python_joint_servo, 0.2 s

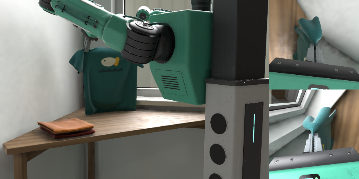R joints 104 32 -87 85 78 -84 -38, 743 -166 353, 48 0 -88, -88 -1 -48, 3. L joints 117 25 -107 82 91 -72 -34, 744 119 352, 48 0 -88, 88 -2 48, 3. Torso joints 532. Base. Camera -809 863 347, 82 -55 -12, -56 -83 1
right.servo_j([1.822, 0.562, -1.516, 1.476, 1.364, -1.470, -0.664])
right.gripper.move(0.003)
left.servo_j([2.047, 0.444, -1.869, 1.439, 1.587, -1.256, -0.596])
left.gripper.move(0.003)
torso.move(0.532)
base.move(0.000, 0.000, 0.000)

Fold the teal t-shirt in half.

right.servo_j([1.817, 0.597, -1.528, 1.567, 1.358, -1.477, -0.618])
right.gripper.move(0.000)
left.servo_j([2.048, 0.475, -1.874, 1.528, 1.572, -1.262, -0.550])
left.gripper.move(0.002)
